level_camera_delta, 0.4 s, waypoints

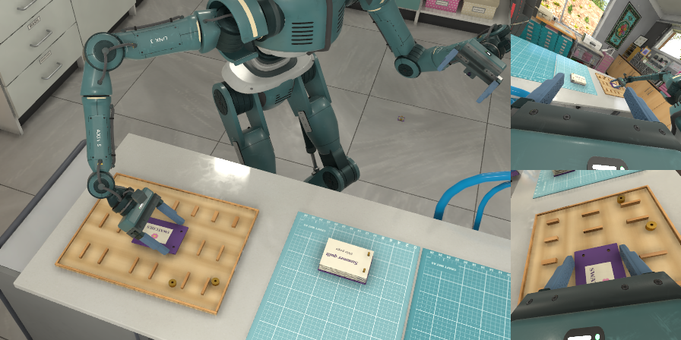R -199 1107 797, 75 62 -25, -31 -1 -95, 83. L 506 849 1069, -65 7 -75, -73 -32 60, 110. Base. Camera 1136, 0 74 67, 100 0 0

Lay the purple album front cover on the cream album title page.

R506479499500500500493 L500500500
